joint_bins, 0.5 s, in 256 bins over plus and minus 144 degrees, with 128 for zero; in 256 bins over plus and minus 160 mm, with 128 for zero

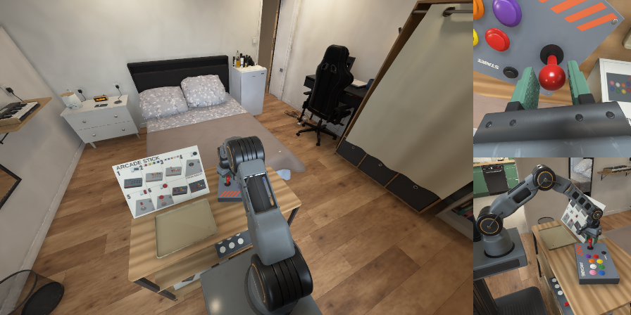R joints 6 52 83 0 46 155, 589 -57 112, -1 0 -100, -32 95 0, 42. Torso joints 503. Base. Camera 16 133 817, 68 -30 -67, -40 -92 0

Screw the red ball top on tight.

128 128 128 128 128 75 114 128 128 128 128
